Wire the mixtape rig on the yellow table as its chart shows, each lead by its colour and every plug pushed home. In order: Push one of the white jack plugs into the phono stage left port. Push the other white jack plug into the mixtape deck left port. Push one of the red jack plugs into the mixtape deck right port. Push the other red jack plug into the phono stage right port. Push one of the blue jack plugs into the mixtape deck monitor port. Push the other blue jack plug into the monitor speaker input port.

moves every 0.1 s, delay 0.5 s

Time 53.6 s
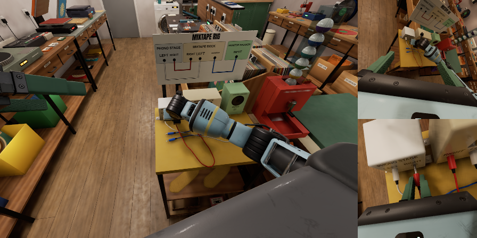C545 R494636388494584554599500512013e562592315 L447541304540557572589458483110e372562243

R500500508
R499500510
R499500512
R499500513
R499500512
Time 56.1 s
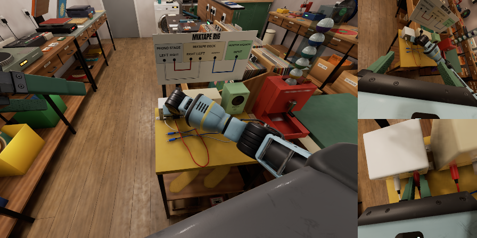C545 R494636393494585552599499512013e558589316 L447540304540557572589458483110e372562243

hold
hold
hold
R500500500
hold
hold
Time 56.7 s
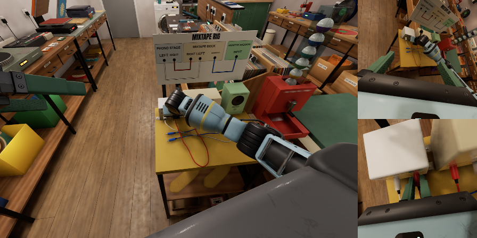C545 R494636393494585552599500512016e558589317 L447540304540557572589458483110e372562243

hold
R500498500
R500492498
R500485495500498500500
R500483492500489500500
R501483490500479501500
R500487489500473502500
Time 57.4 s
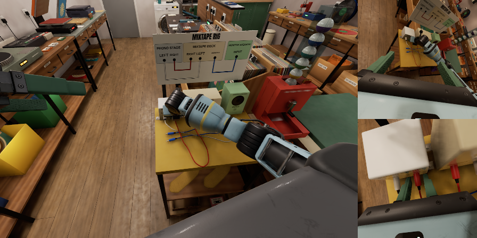C545 R494637392494585552599500512029e558589316 L447540304540557572589458483110e372562243

R500491488501469502500
R500495486501468501500e528494500
R500497486500467501500e525492500
R500499485500467502500
R501501485500468502500
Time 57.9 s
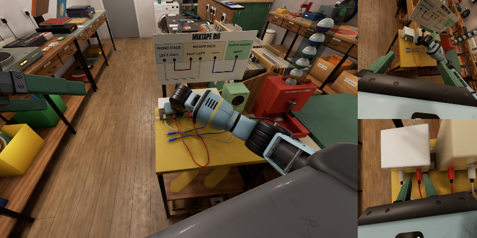C545 R494628388480585549593501537029e567588317 L447540304540557572589458483110e372562243

R502503484501468502500
R501504484501468502500
R501506483500468502500
R501507484500469502500
R499509487501473502500
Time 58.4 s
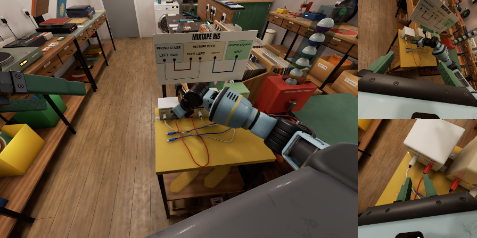C545 R494627381456584532560502580029e578586316 L447540304540557572589458483110e372562243

R498509490501478501500
R498507493501484500500
R497505496500489500500
R499503498500494500500
hold
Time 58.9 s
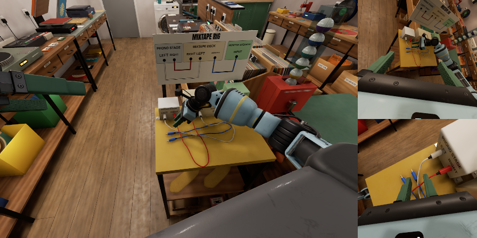C545 R494630373443582502507502600029e580585316 L447540304540557572589458483110e372562243

hold
R500501500
R499501500500500500493
R497503500
R495506499
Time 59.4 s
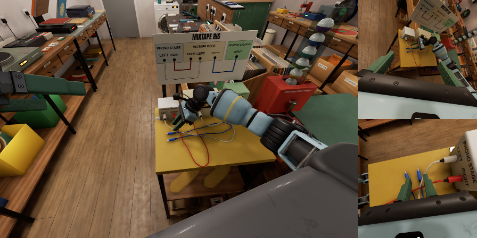C545 R493633370443581490484501599029e575585317 L447540304540557572589458483110e372562243

R492511498
R490515498
R490517499
R493517500501500500500
R496515500
R499512499
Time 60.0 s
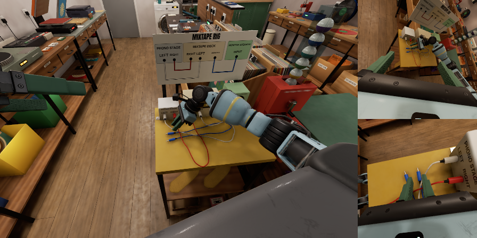C545 R492635370443581490484501599022e573586317 L447540304540557572589458483110e372562243

R500510499
R500507499500500500477
R501506499
R501506498
hold
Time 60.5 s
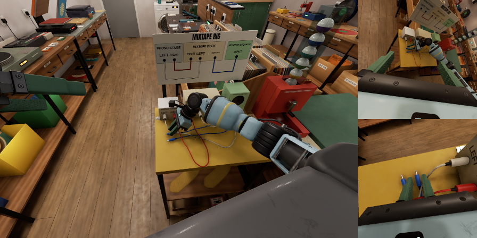C545 R488643369443581491484500599023e569589316 L447540304540557572589458483110e373562243

R501505497
R502499497
R504490497498501499500
R509479501499509499500e521492501
R517472504500518499500
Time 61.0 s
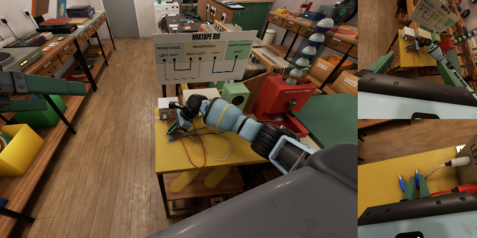C545 R488644370442581492484499599011e569590316 L447541304540557572589458483110e373562244

R525474506500524500500
R532480508499527501500
R537485510499529500500
R541489510500529500500
R543492510500529500500
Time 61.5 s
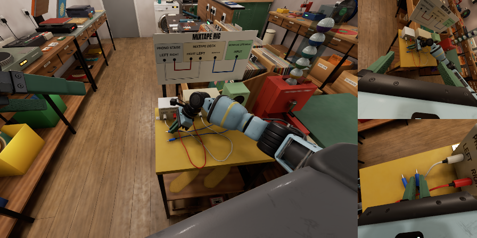C545 R492636370442582499498500600011e577587316 L447540304540557572589458483110e373561243

R544496511500529500500
R544500512500529500500
R544503513500529500500
R543505514500529500500
R541508514499529500500
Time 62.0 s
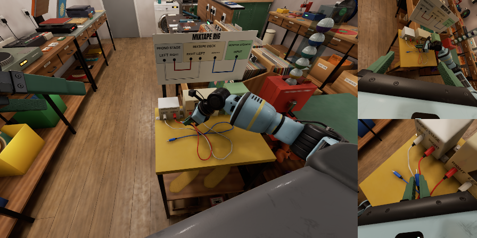C545 R512628375449581528548500588010e598585309 L447540304540557572589458483110e372562243

R537511515499529500500
R533513516500529499500
R524514515500525499500
R515512515500520499500e488507504
R508508514501511500500
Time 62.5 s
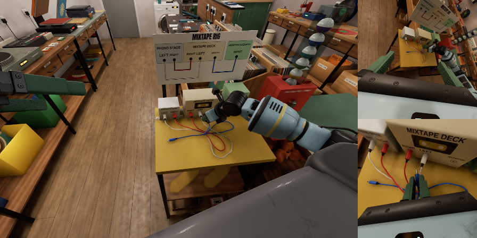C545 R535630382470581550586501550010e608584302 L447540304540557572589458483110e372562243

R502505512501504500500
R500504507
hold
hold
hold
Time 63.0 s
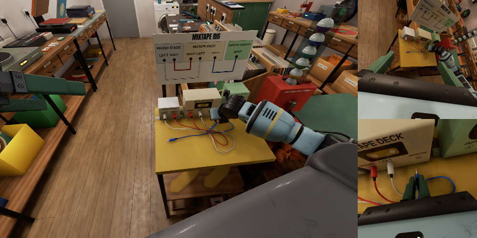C545 R546636389492582557599500514010e605587302 L447540304540557572589458483110e372562244

R501499501499500500500
R502499503498500500500
R503498504498500499500
R503497504498500499500
R503497504498500500500
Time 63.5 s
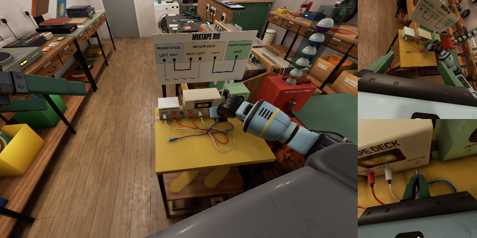C545 R546637392493581558599500512010e603588304 L447540304540557572589458483110e372562243

R502498504497500500500
R501499504
R501499505498500500500
R500500505
R499499506
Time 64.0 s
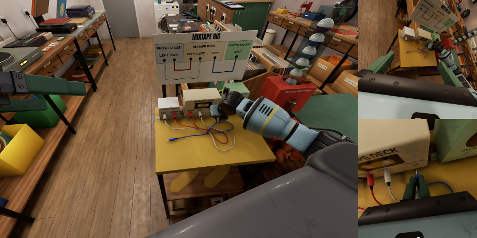C545 R548636394494583555599500512010e602587305 L447540304540557572589458483110e372562243

R500500506
R500499507
R499499510
R499500512502500500500
R499500514
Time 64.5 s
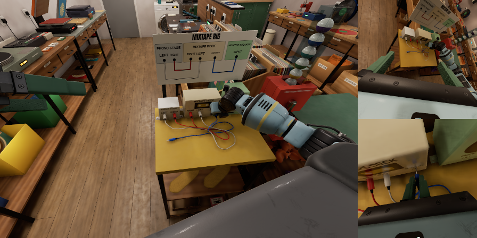C545 R548635396494585552599500512010e599586307 L447540304540557572589458483110e372562244

R500502502500500500500
hold
hold
hold
hold
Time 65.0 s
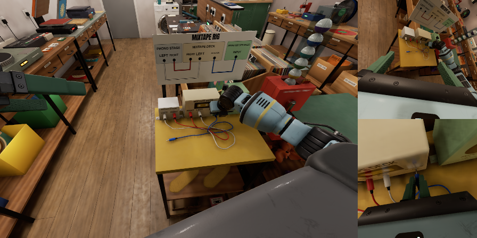C544 R548636397494587549599500512011e597586309 L447540304540556572589458483110e372562245

hold
R500499500
R500499498
R500500498
hold
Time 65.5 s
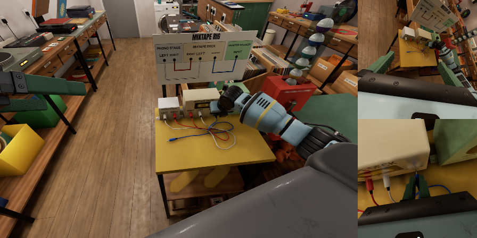C545 R548636396494587549599500512010e598586308 L447540304540557572589458483110e372562244

hold
hold
hold
hold
R501500499
hold
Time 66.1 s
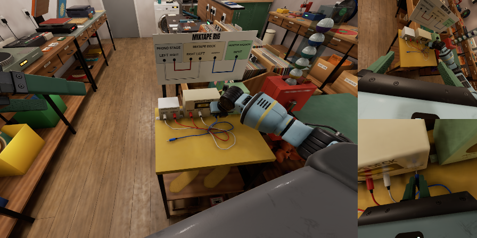C545 R548636396494587550599500512010e599586307 L447540304540557572589458483110e372562243

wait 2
R500500498
R500500495
R499500493501500500500
R497500493503500501500
R496501495
R496501498501499500500
hold
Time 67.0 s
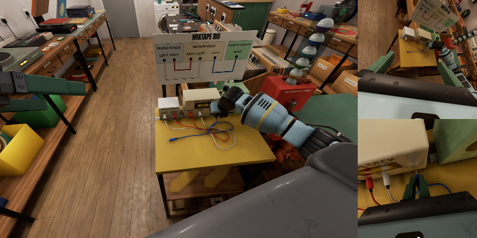C545 R548636394494587550599500512010e600586307 L447540304540557572589458483110e372562243

R499500500
hold
hold
R501499501501500500500
R502498503502500500500
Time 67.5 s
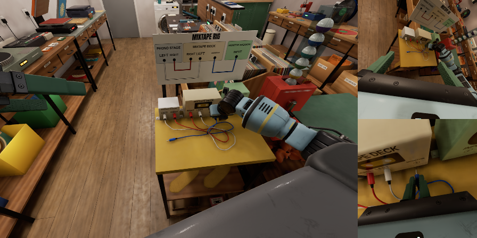C545 R547636392493585552599500513010e601587305 L447540304540557572589458483110e372562243

R503498504503501500500
R503498505503501500500
R503498506503500500500
R502499506
R500500506501500501500
R499500506
R499500506
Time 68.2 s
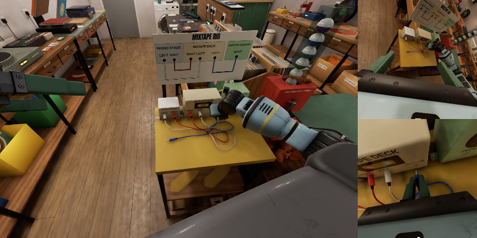C545 R548635394494583555599500512010e601587305 L447540304540557572589458483110e372562243

R499499506
R500500506
R500500508
R499500508
R499500508
